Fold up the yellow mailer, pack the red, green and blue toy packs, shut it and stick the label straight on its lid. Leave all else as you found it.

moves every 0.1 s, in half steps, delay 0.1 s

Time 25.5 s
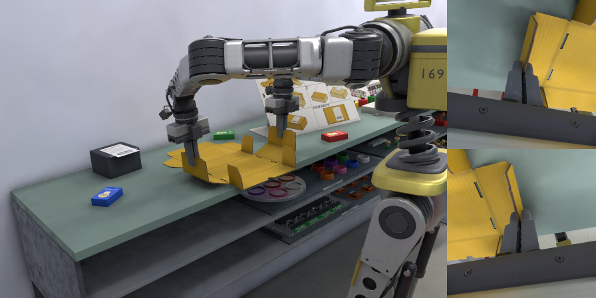C518 R540609597496600497579505562002e607568627 L473609544504600504578495562002e492530477

R465470471506500490500e436458487 L537472529491502508500
R463478471505500493500e444458486 L539480528493502506500
R463486471503498495500e452460484 L539488528495500503500
R465492473e460464484 L536494527498500500500
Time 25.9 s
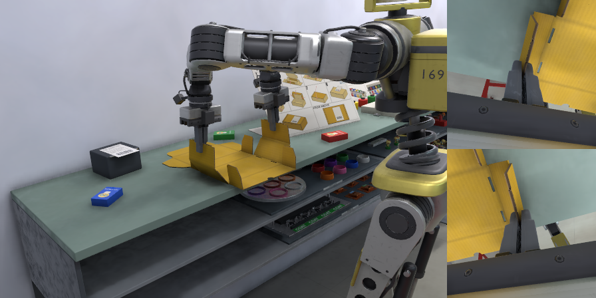C518 R534602592507600505579491561002e593559623 L479602548493600495578509562002e492524483

R473498477500500500518e473474487 L529500522500500498518
R492506493497500505500e501490504 L510508506503500493500
R512508508494500510536 L488508490506500490527
R517502515490500512500 L483500485510500488500
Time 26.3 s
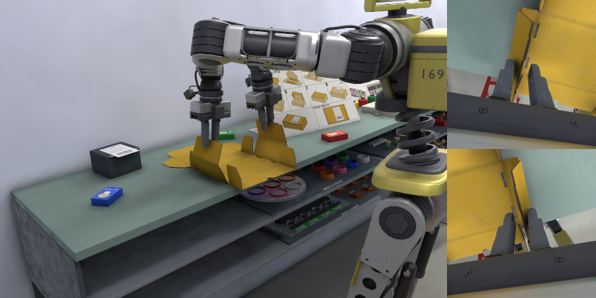C518 R530601588508599506578489561021e587553621 L483601552492599494578510561021e493523487

R515496511489500515500 L487494488511500485500
R510482508485500517500 L488482492515500483500
R508464507484500520500 L490464494514500481500
R504450501490500512500 L497450497510500488500
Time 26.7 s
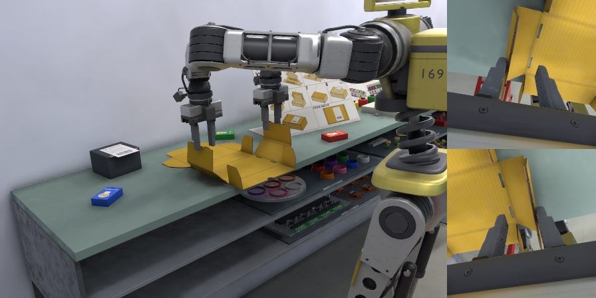C518 R533599591497600498579503562040e596555627 L480599550502600502579497562041e492525480

R496446501497498505500 L508446500
R469460509498486502500 L542464497504500501500e504478479
R448482517499474504500 L580488491507500503500e505478466
R457496518500460502500 L597504495510500510500
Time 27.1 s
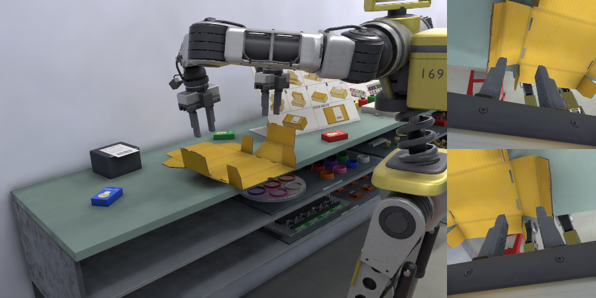C518 R531589592491599493576511565040e597551629 L484589549507599508578489561040e492522475

R475502516502452502500 L599512503510498516460
R483504516504448501500 L598518508508498519500
R483506514506446499532 L598518510509498521500
R484506512506446499500 L596522510510498520500
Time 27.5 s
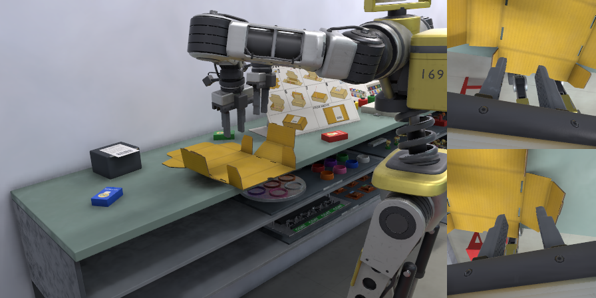C518 R524589596493599491550511586040e593549627 L505591549496599515579494561040e493518473

R485504514506448501500 L594526510512500518500
R483504516506448501500e484482493 L591536513514500515500
R483504514506448499500 L587546516516498515500
R483504514504448499500 L584554519517498515500
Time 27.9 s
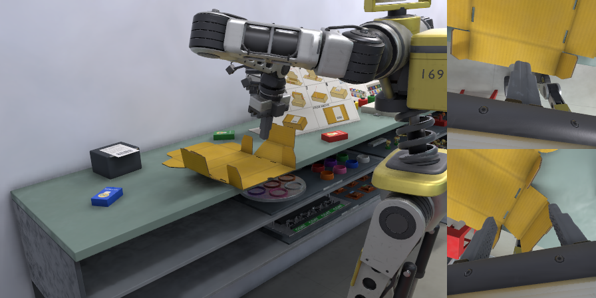C518 R520590598496600494512507599072e589547625 L525597552482596523579500561000e494519486

R483504514504448501500 L582556521517500513500e525558607
R483504516506446501500 L580554522519500512500e537566607
R483506514506446499500 L576550519519500512500
R483512516506448499500 L547530510512500508500
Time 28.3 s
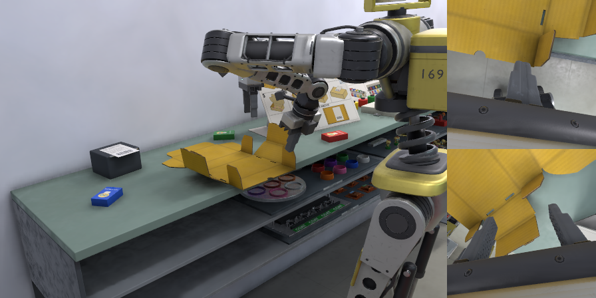C518 R516591602499600496473503596072e586545623 L543609556472589535579501561000e499531509

R483522516504450501500 L515508505
R483554516504464501500
R486578513502478500500 L498500500
R491556508
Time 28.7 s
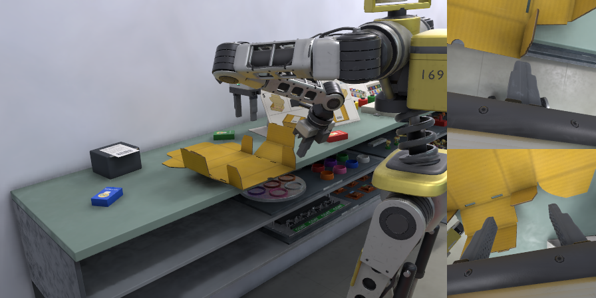C518 R512597605500600500442500581072e583546620 L550613557469586540579500562000e503537517

R497520503
hold
hold
R500516500 L498520500
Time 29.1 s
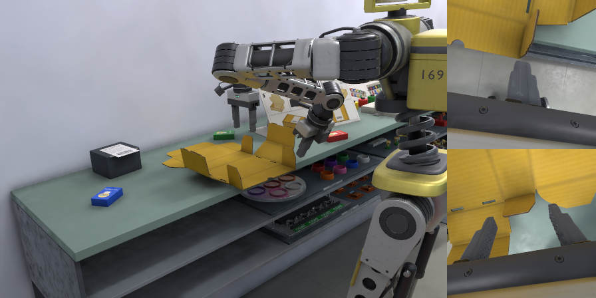C518 R511604606500600500438500579072e582549618 L550613557469586540579500561000e503537516

R500534498 L495536503500498500500
R499552496500498500500 L493534508
R501556494e500520492 L491520508
R505548493 L495510505
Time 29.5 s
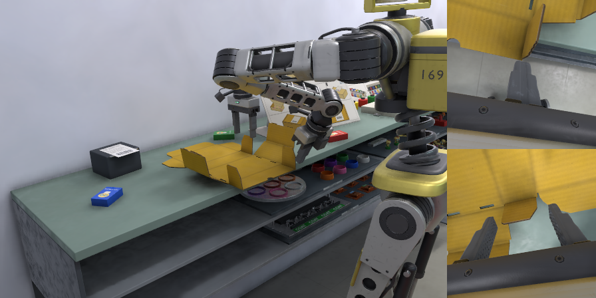C518 R511611606500600500438500578072e582553617 L549618558469586539578500562000e503541516

R507534492
R507522492
R505516495 L498498502
L495496507
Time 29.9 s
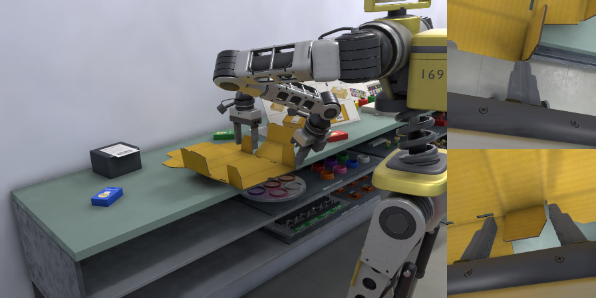C518 R512619604500600500438500578072e583556616 L548620559469587539578500562000e503542516

R500502500 L490494512e496484499
L489486515
R500500498 L487478517
L482474522498500498500
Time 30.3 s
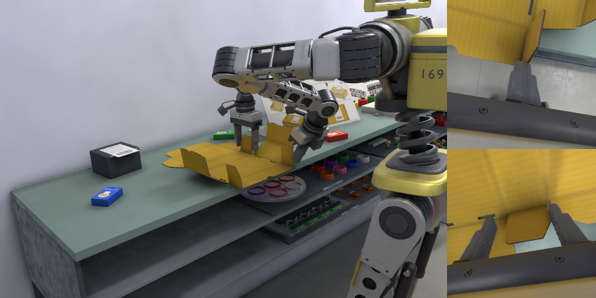C518 R512620604500600500438500578073e583556616 L547618561469587539578500562000e503539516

L475474528495500495500
L471476535490500494500
L466482540488498490500
L464490542483498487500e496476493
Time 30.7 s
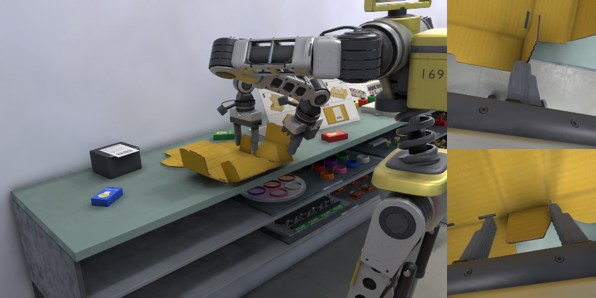C518 R512620604499600501438499578074e583556616 L543613565473590535579500562000e501533514

L464500542481500486500e502482502
L467508538483500485500e503496503
L474512530485498487500e504504507
L482514520
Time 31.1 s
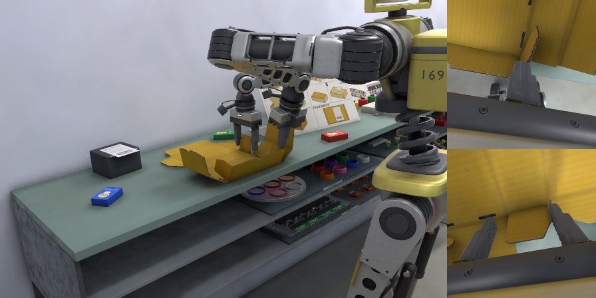C518 R512620604499600501438499578074e583556616 L537610573482596523579500562000e501528513

L493514506498500500500
L516500478508500509500
L532490456520500518500
L536494449527500523500
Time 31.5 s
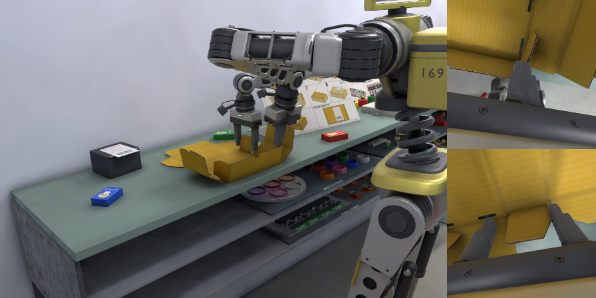C518 R512620604499600501438499578072e583556616 L536609574483596522578500562000e501528513

L537508451529500522500
L536522458529500522500
Re500500502 L533530462529500522500e525552542
L522542477529500522500e532564544
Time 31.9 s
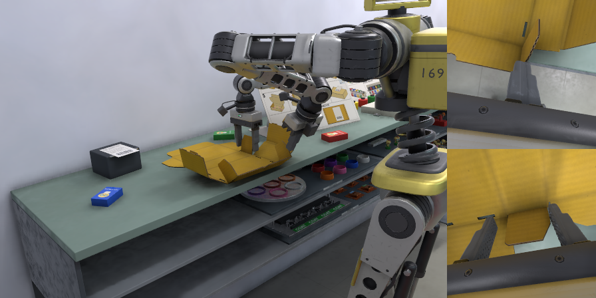C518 R513620603500600500438500578072e583556616 L544611563467585541578501562000e502532516

L507550494527500521500e532568536
L490536512517500513500e520542516
L479514527e500502500
L476500532e492484493
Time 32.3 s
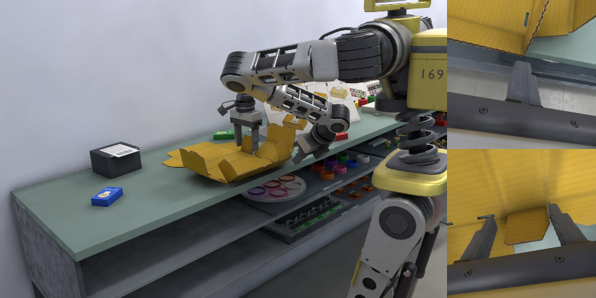C518 R512620604500600500438500578072e583556616 L546619561456571555578500562000e508544523

L478494529e490480492
R503494495 L479492525e490480492
R507488492 L481492525e493480495
R510480488500500500500 L481490525
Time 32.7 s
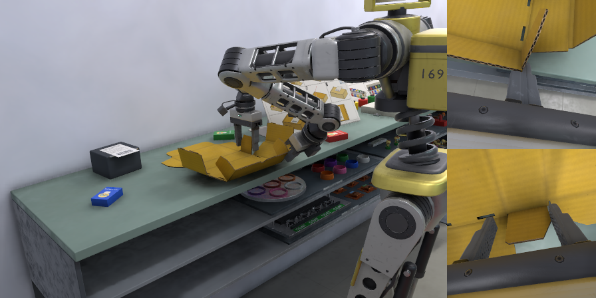C518 R513620604500600500438500578073e583556616 L541619567456571555579500562000e507541521

R511480485 L482494522
R507488486 L487496515
hold
hold
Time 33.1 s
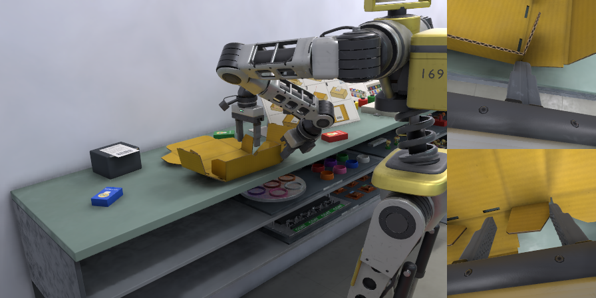C518 R514616602499600501438499578074e584554618 L539618571456571555578500562000e506538521

hold
R511492483 L493500508
R519482473 L490500512
R524480468
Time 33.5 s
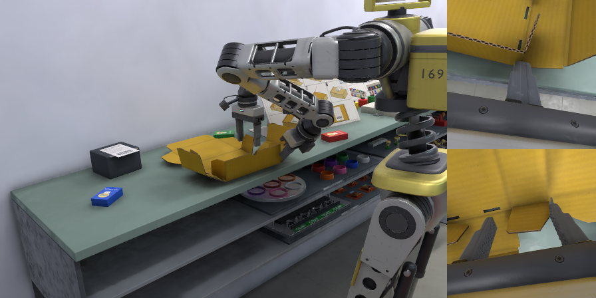C518 R514615602499600501438498578074e585554619 L538618571456571555578500562000e506538521

R525486466
R527492464
R527498464
R529504463
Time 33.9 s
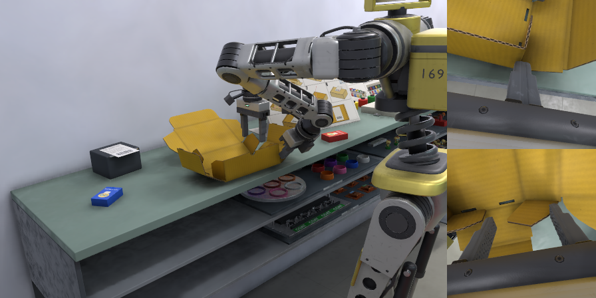C518 R518610596498600502438497579074e587553621 L538618571456571555578500562000e506538520

R529510465 L495500505
R527516465 L497500505
R526520470 L498500502
R520522479
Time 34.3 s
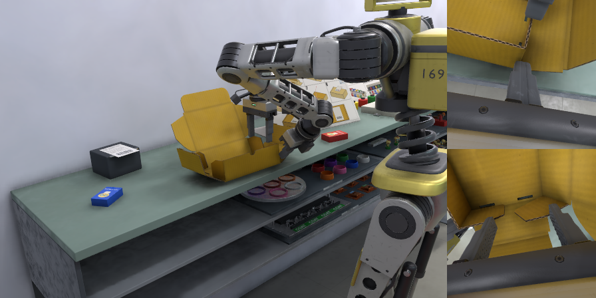C518 R523609590498600502438497578073e588554622 L538618571456571555578500562000e506538520

R512524489 L498498502
R510528492
R510530492497500495485
hold
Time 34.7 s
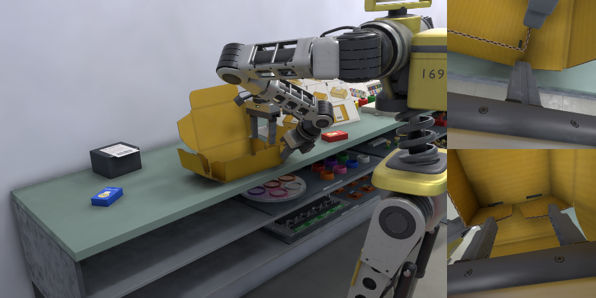C518 R525610587498600501438497578070e589555622 L538618571457572555578500562000e506539520

R505520497 L499496504
L507492492
L512482479500500500500
L501468459490500492500e480462476
